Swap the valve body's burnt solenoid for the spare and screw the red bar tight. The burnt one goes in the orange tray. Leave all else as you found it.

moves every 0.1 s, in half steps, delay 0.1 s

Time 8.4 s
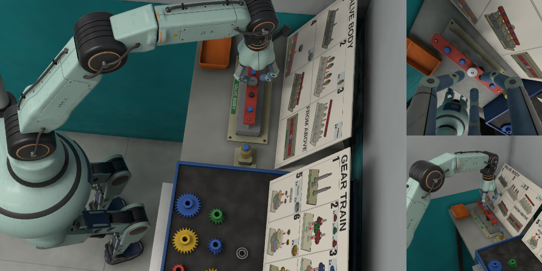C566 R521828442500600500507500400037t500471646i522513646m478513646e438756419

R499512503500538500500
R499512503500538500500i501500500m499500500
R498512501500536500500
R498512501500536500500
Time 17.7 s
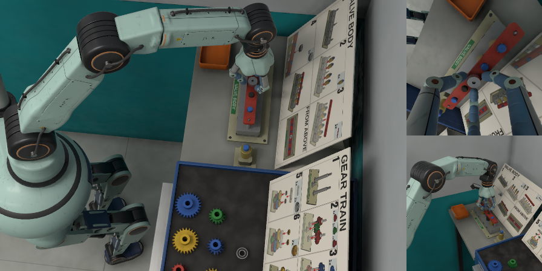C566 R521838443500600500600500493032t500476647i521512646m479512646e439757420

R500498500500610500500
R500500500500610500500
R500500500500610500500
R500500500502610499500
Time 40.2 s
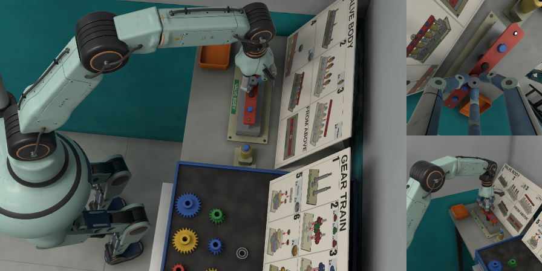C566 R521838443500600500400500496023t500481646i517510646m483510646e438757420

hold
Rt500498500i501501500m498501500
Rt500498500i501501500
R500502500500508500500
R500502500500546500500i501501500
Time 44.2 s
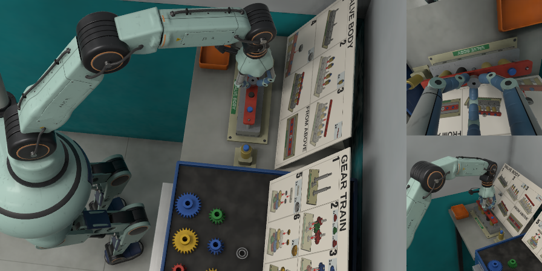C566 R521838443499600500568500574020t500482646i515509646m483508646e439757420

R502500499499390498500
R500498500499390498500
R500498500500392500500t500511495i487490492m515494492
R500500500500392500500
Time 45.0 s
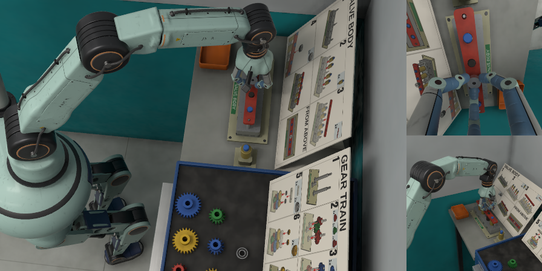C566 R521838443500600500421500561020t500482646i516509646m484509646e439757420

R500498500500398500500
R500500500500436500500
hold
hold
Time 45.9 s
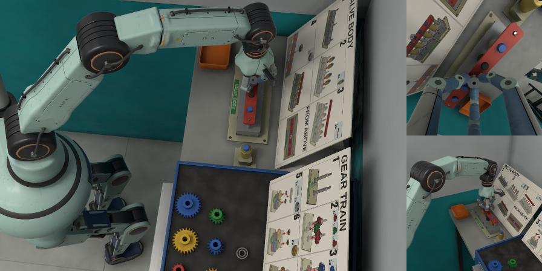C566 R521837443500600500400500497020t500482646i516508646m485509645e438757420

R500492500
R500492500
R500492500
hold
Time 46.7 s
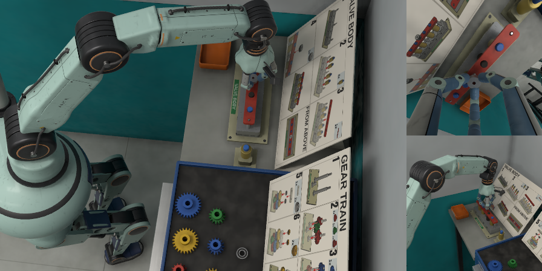C566 R521835443500600500400500497020t500482646i516507646m485509645e438757420

R500496500500516500500
R497490499500536500500
R494484497499560498500
R488484495499580498500i485493492m512491493
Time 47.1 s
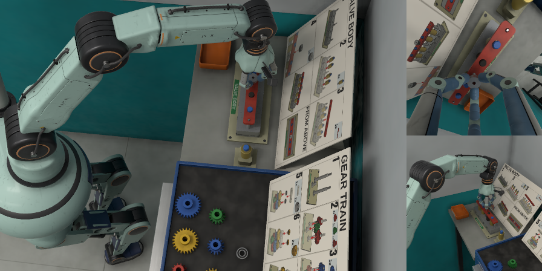C566 R521834443500600500400500510020t500482646i516508646m485509645e438756420

R483490494500592500500
R479498491501598502500
R472504488500600500500
R467506487500598500500
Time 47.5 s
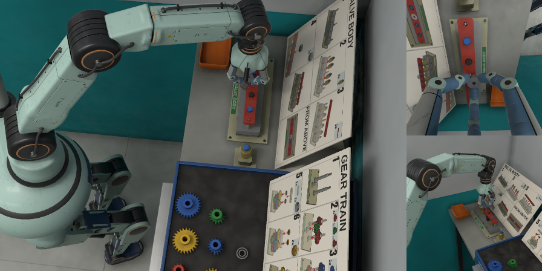C566 R517832441500600500428500570020t500482646i516508646m485509645e434753419

R463506487500598500500
R463508484501600502500
R464510486501600502500
R467510487500600500500
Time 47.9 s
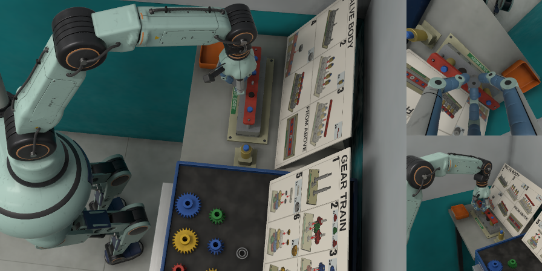C566 R509833438500600500495500600020t500482646i515508646m485508645e428748417

R470512487500600500500
R472516488500600500500
R471528489501600502500
R470542487501598502500
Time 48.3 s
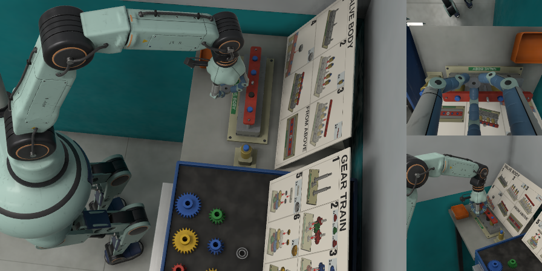C566 R502836436500600500566500575020t500482646i515508646m485508645e422745415

R475566489500594500500
R482582492500588500500
R488570495500570500500
R492550498500550500500
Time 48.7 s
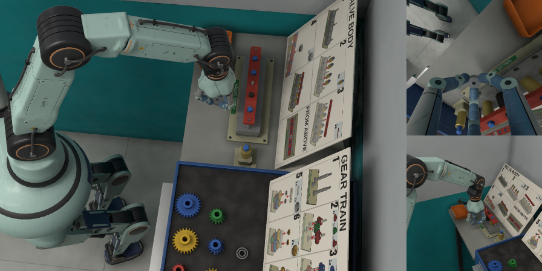C566 R497850433500600500599500514020t500482646i515508646m484508645e422745415

R495532499500526500500
R497524499
R500520500i486491492
R500518500
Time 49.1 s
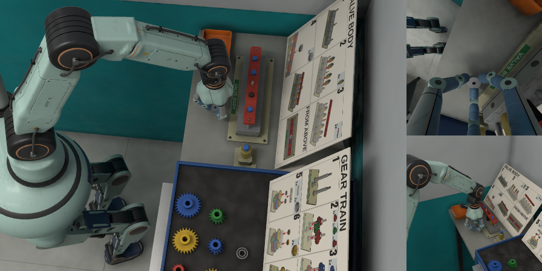C566 R496858433500600500599500490020t500482646i515508646m484508645e425747416

R500510500
hold
R500500500
hold
hold
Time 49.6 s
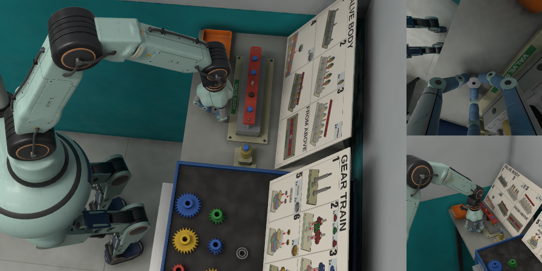C566 R496861433500600500600500490020t500482646i516508646m485508645e426748416

hold
R500500500t500506497i493496496m506496497
Rt500499500i499500500m501500500
Rt500498500i502501500m498501500
Rt500496500i504502500m497502500
Rt500490500i510506500m491505500
Rt500485500i514509500m486508500
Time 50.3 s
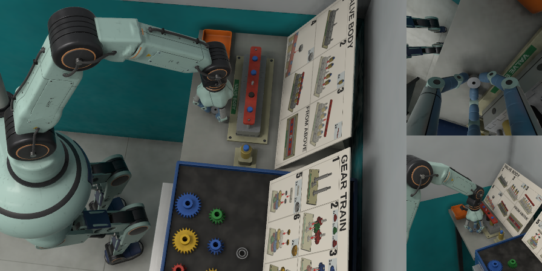C566 R496861433500600500600500490025t500479646i518509646m482510646e426748416

Ri511507501m488507501
hold
hold
Ri501501500
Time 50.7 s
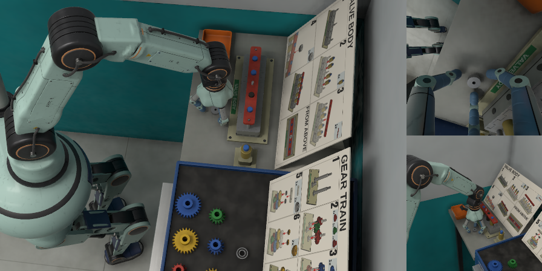C566 R496861433500600500600500490054t500464646i530517646m470517646e426748416

R500490500t500500501
R500472500
R500444500
R500416500
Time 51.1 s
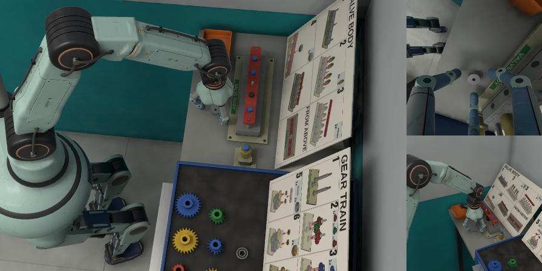C566 R496857433500600500600500490056t500464647i531518647m469518646e425747416

R509406504
R529404511
R556424521
R582458531
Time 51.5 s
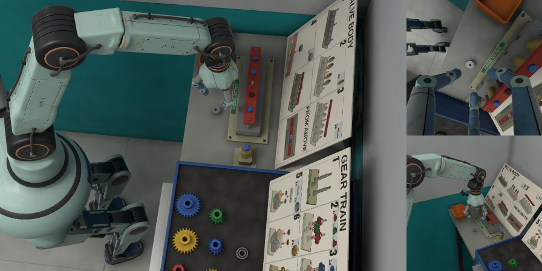C566 R500836435500600500600500490056t500464647i531518647m469518646e420744415

R594488536
R596508535
R573524527
R536538514
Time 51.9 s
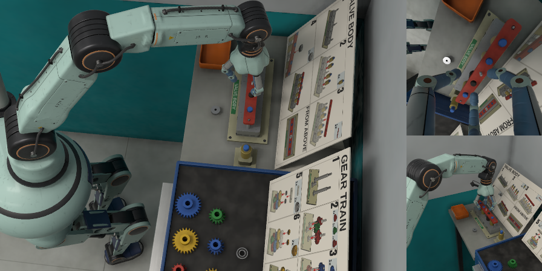C566 R520834442499600500600501490056t500464647i531518647m469518646e435754419

R510542506
R501534502
R500522500
R500510500
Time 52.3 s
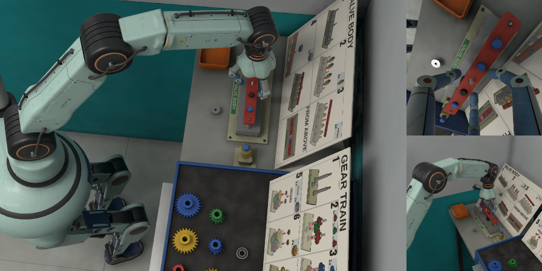C566 R522842443500600500600500490056t500464647i531518647m469518646e440759420

hold
hold
Rt500507500i495497500m505497500
Rt500513500i490494500m510494500
Rt500513500i490494500m510494500
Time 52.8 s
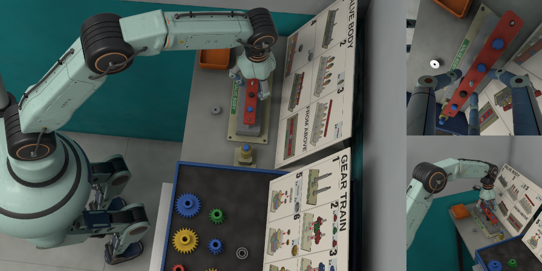C566 R522842443500600500600500490050t500468647i529517647m471516647e440759421

Rt500506500i489494500
Rt500504497i498497498m502498498
Rt500509496i494494496m507494496
Rt500514494i490490493m512491493
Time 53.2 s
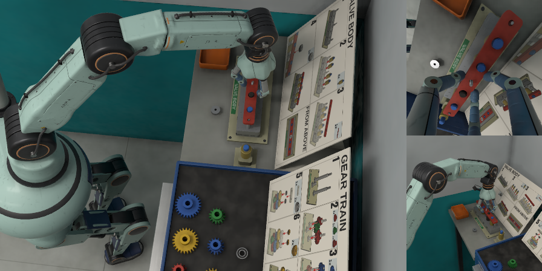C566 R522842443500600500600500490038t500472647i522515647m477515647e440759420

Rm511490494
Rt500516494i491490495m509490496
Rt500515494i494489496m505490497
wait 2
R500488500i495489497m504489497
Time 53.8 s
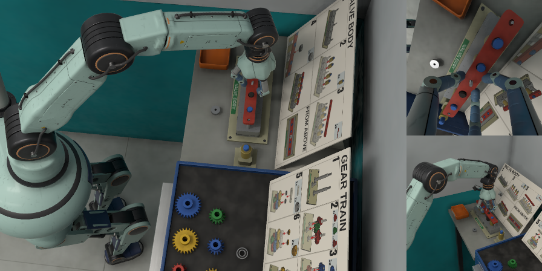C566 R522842443500600500600500490032t500473647i518514645m482513645e441759420

R500476500500502500500
R497466499i496488497m503489497
R494462497
R472464488
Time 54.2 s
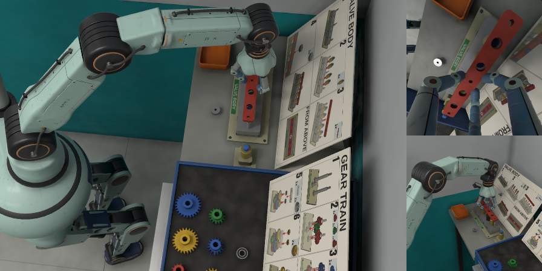C566 R522837443500600500599500489032t500473647i519513645m482513645e440758420

R446472478i497488497m503489497
R425488469
R414508466i498488497m502489497
R419534468
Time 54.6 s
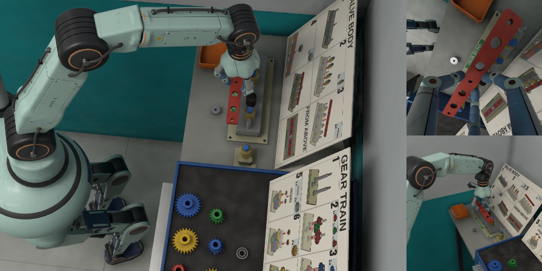C566 R509833437500600500599500489032t500472647i519513645m482512645e429750417

R437554474
R463572484
R487580494
R497568499
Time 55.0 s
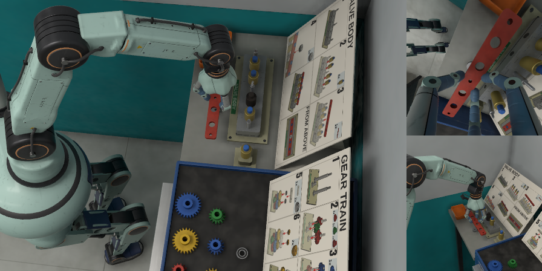C566 R498846433500600500599500489032t500472647i519512645m482512645e421744415

R500548500
R500530500
R500522500
R500518500t500517494i498489497m501489498
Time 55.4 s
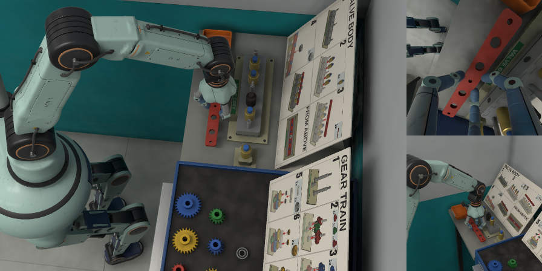C566 R497856433500600500599500489032t500472647i519512645m482512645e425747416

R500516500
R500510500
hold
hold
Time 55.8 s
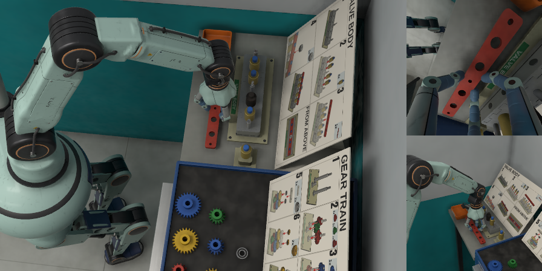C566 R497859433500600500599500489033t500471647i519512645m481512645e427748416

hold
Rt500509497i499495499m501496499
Rt500501500i499500500m501500500
Rt500498500i502501500m498501500
R500502500t500496500i504502500m496501500
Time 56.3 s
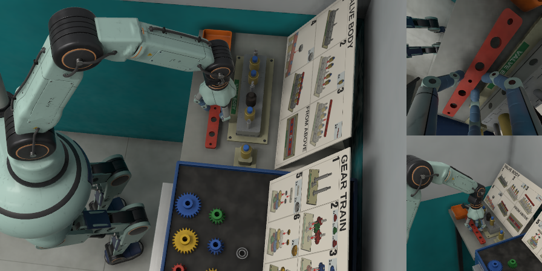C566 R497859433500600500599500489034t500470648i519513645m481513645e427748416

Rt500492499i511504500m489505500
Ri513505501m487505501
Rt500497499i508504501m491504501
Ri504502501
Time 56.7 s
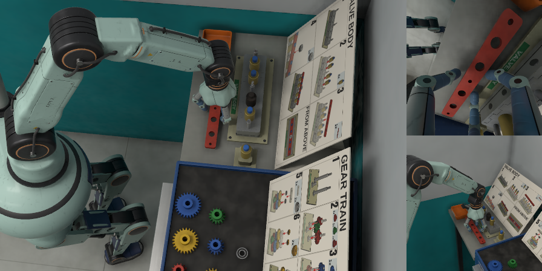C566 R497859433500600500599500489054t500463647i529517646m471517646e427748416

R500490500
R500476500
R500454500
R500432500
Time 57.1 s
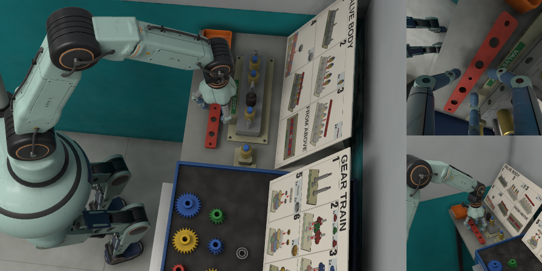C566 R497855433500600500599500489057t500463646i531518647m469518646e426747416

R504418500
R512410500
R531418503
R560436505
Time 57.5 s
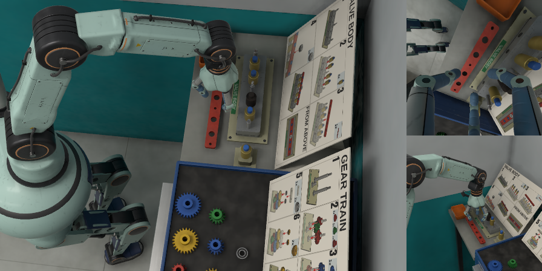C566 R500837433500600500599500489057t500463646i531518647m469518646e420744414

R577460507
R583482508
R568500507
R544514505
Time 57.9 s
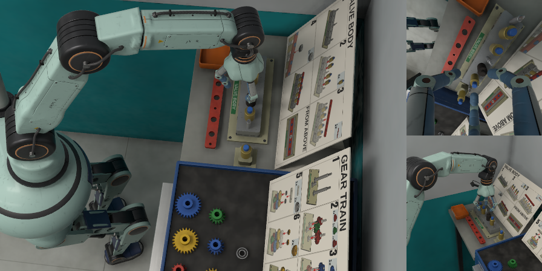C566 R516829434499600500599501489057t500463646i531518647m469518646e430750416

R522514502
hold
R502502499
hold
hold
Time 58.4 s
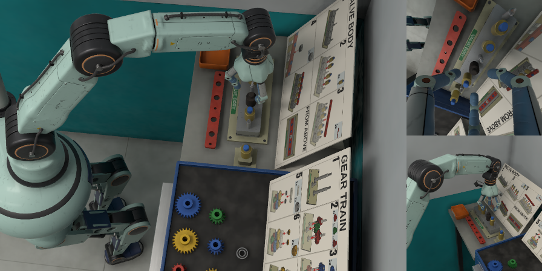C566 R520831434500600500599500489057t500463646i531518647m469518646e436754417

hold
R500510500t500505500i495497500m504497500
R500522500t500501500i498499500m501499500
R500526500t500505499i493496498m506496499
R498528501t500504500i496497500m504498500
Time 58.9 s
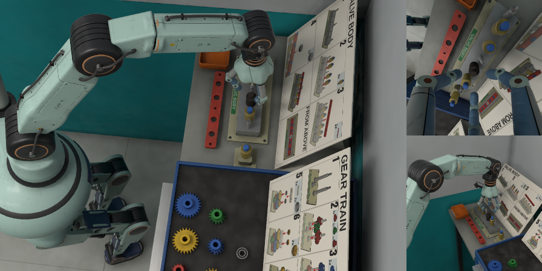C566 R520834434500600500599500489051t500466646i529517647m471517646e436754417

R500528500
R500526500t500503501i498498501m503499501
R500526500t500504500i497499500m503498500
R500524500t500502499i496498499
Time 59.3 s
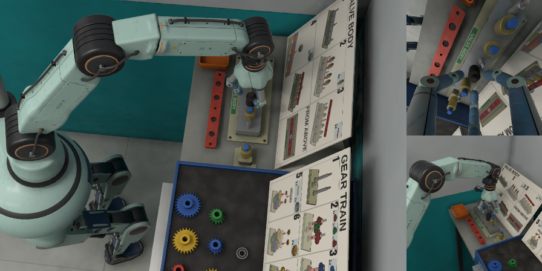C566 R520840434500600500599500489042t500470646i525514647m475515646e437755417

R500522500t500507498i490495497m509495497
R500520500t500502499i497498499m503499499
R500512500t500506499i494496498m507496498
Rt500498502i505503502m497502502
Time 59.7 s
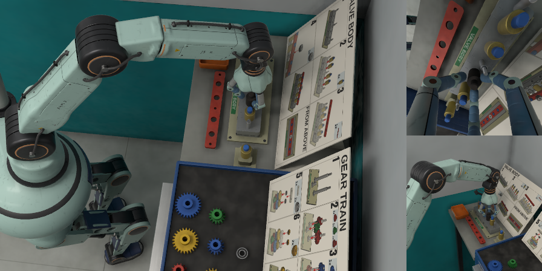C566 R520845434500600500599500489029t500476645i518511645m481511645e438756417

R500500500m496502502
hold
Rt500505500i497498501m503498501
hold
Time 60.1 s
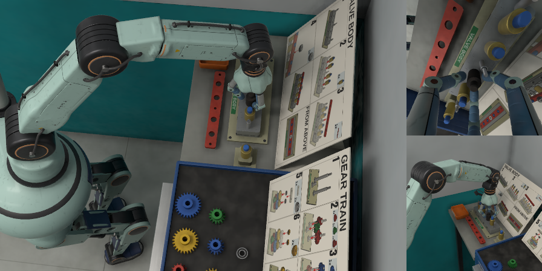C566 R520845434500600500599500489035t500474647i522513647m478513646e438756417

Rt500506500i495497500m505497500
Ri495497500m505497500
Rt500499500i495497500m501499500
Rt500505498i495497497m506497497
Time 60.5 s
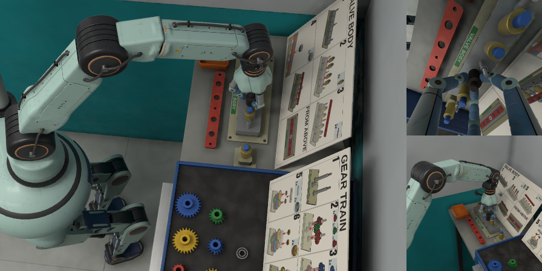C566 R520845434500600500599500489025t500479647i517510648m482510648e438756417

Rt500513495i486492492m515492492
Rt500516493i483490489m519489489
hold
hold
R500484500
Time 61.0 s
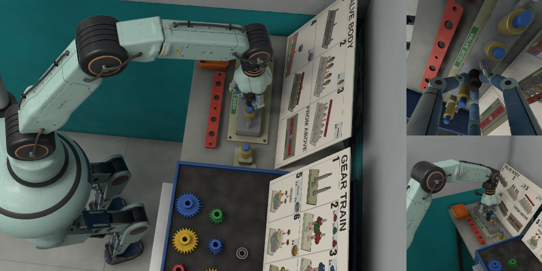C566 R520845434500600500599500489022t500481647i516509646m483510647e438756417

R500466500m517489490
R500450500502498499500
R494444501t500515493i482490490m518488489
R468442504t500517492i480489488m521487487
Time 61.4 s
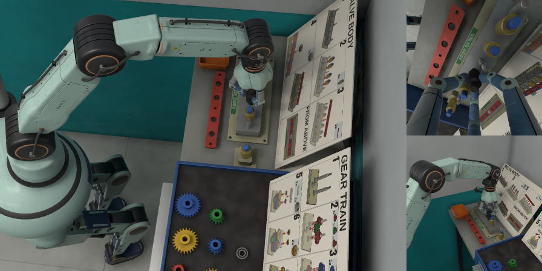C566 R520839435500600500599500490022t500481647i516509646m483510647e437755417

R439450510t500519490i478487486m523485485
R429472524505496497500i477487485m524485484
R434496542513490495500
R454512556523482492500
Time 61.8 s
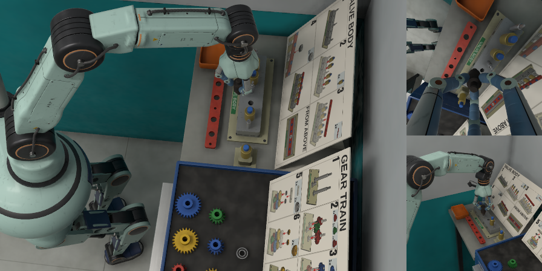C566 R509829437502600502600499491021t500481646i516509646m483510646e426747416

R469520563534474490500
R480524569537472488500
R482524574539472487500
R483526579540470486500
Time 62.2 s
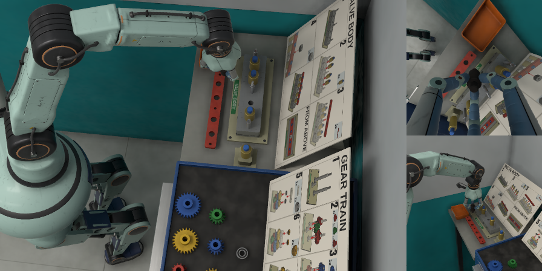C566 R502833452507597524599491507021t500481646i516509646m484510646e418743415

R484528581540470486500
R483526576538472485500
R487524570534476487500
R489518554527482491500
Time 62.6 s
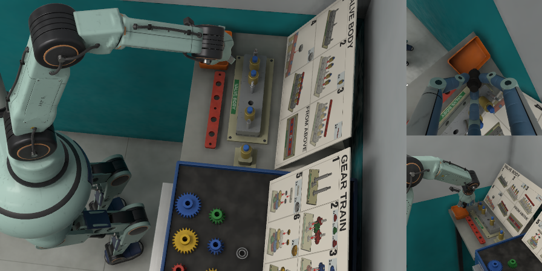C566 R498839470509585552594476524021t500481646i516509646m484510646e419743416

R495512535519488494500
R497506515i478487486m523484484
R500502504503498498500
hold
